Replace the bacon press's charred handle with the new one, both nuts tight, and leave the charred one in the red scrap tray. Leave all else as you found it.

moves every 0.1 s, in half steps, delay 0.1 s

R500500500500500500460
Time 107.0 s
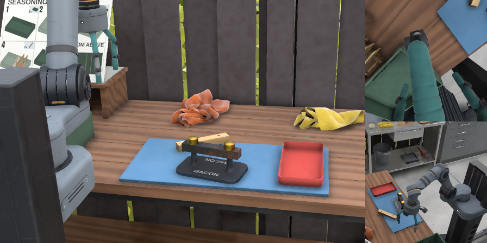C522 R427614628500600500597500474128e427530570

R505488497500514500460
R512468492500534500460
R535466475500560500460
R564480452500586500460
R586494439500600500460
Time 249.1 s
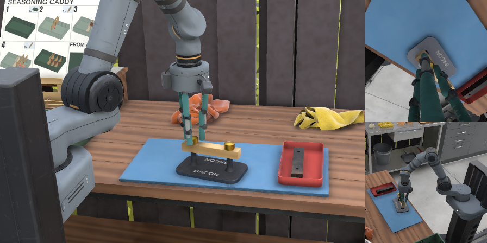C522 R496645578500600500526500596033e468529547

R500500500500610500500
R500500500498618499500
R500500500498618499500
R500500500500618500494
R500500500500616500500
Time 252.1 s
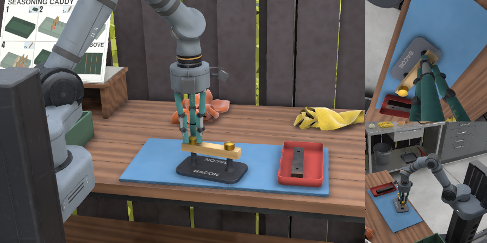C522 R496645578500600500418500557028e458533555

hold
hold
hold
R500496500
R500480500
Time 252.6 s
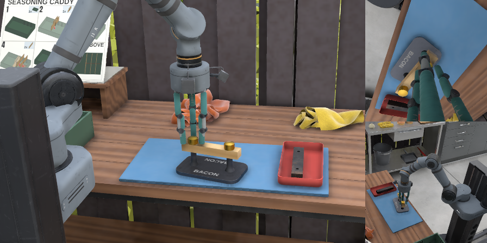C522 R496645578500600500418500557041e457533555

R498460499500498500529
R495436496500480500500
R492418491500462500500
R484414481499454502500
R477420478499454502500
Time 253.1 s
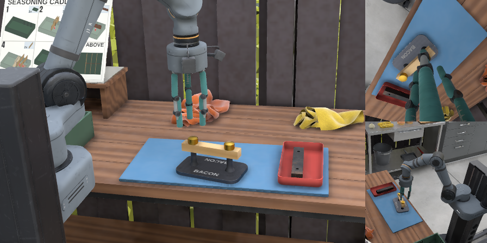C522 R495627576501600500407500537061e449526548

R480440480499464502500
R483462486499476502500
R492482491500488503500
hold
hold
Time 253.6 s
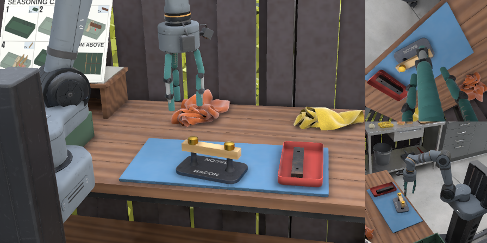C522 R491617573500600501402500518070e444523544

hold
hold
hold
hold
hold
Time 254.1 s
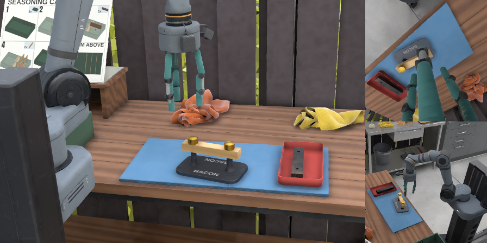C522 R491617573500600500402500518070e444523544

hold
hold
hold
hold
hold
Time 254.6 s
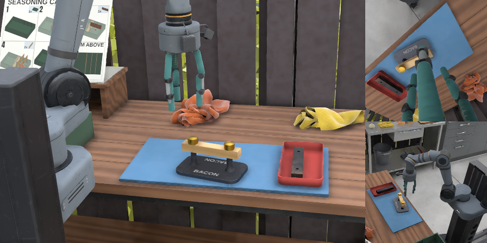C522 R491617573500600500402500518070e444523544

done
